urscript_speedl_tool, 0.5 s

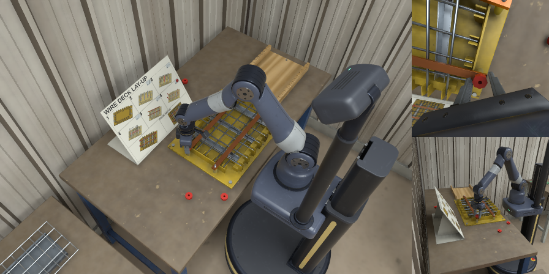R -78 1306 878, 0 100 0, -8 0 -100, 39. Base. Camera 2220, 0 81 58, 100 0 0

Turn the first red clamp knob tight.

speedl(in_tool([0.000, -0.001, -0.004, 0.00, 0.01, -1.97]), a=5)
rq_move(166)
set_base([0.000, 0.000, 0.000])
